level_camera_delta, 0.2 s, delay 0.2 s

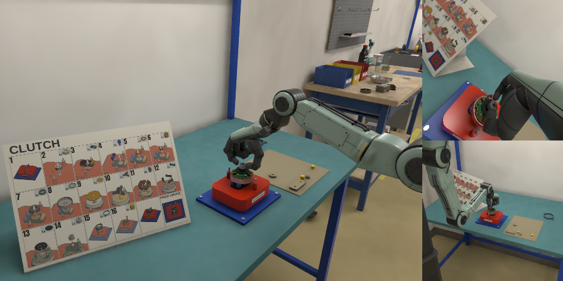R 111 469 895, 1 100 0, -77 0 64, 13, tips 22 34 128, 23 79 130, 8 52 89, -13 48 80. Base. Camera 587, 1 39 92, 100 -3 0

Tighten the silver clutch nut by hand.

R498500501499443501501t499500500i499500500m500500500r500500500
